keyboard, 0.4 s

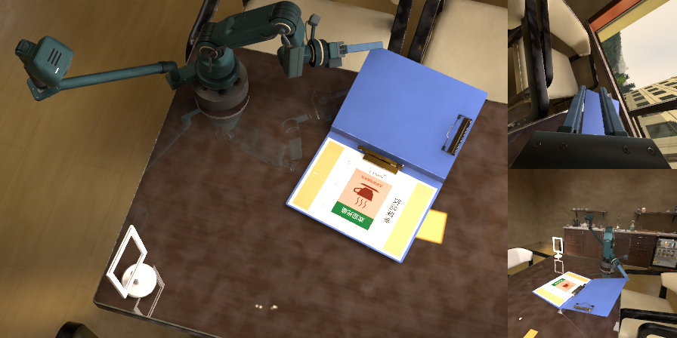R 232 1514 1092, 95 19 24, 29 -81 -51, 27. Camera 1619, -4 89 44, 100 5 0

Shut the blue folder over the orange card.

> a20 r55 s36 i14 e3 l8 x1
